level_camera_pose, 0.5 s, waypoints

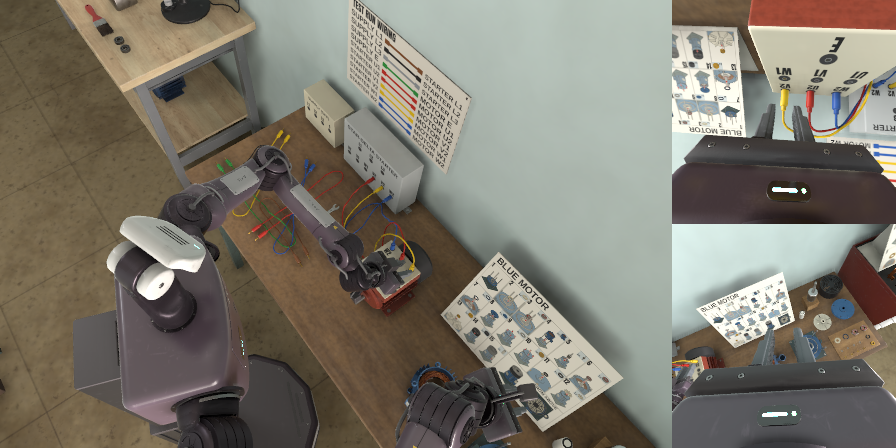R 326 979 173, 66 73 18, 27 0 -96, 27. L 188 1307 585, 67 62 40, -51 1 86, 24. Base. Camera 1520, 0 87 49, 100 0 0
R582745293566573518527500404027 L547827396567562540449501586024 B500500500

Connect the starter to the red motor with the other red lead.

R572754296558580518545487411027 L536816397567564537433530568024
